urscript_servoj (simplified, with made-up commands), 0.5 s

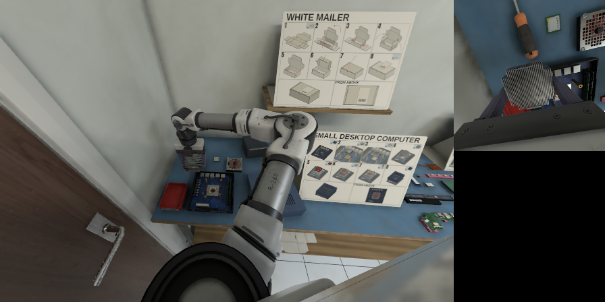R joints 53 104 -98 107 -79 79 71, 725 -7 103, -1 -1 -100, -34 -94 1, 86. Torso joints 678. Base. Head -16 45. Camera 248 -23 622, 68 -20 -71, -28 -96 0
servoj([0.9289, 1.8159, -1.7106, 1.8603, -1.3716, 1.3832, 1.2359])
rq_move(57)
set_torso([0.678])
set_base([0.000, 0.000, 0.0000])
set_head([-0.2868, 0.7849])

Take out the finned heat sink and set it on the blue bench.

servoj([0.6672, 1.7188, -1.7844, 1.4964, -1.4085, 1.3723, 1.1399])
rq_move(80)
set_head([-0.2855, 0.7848])
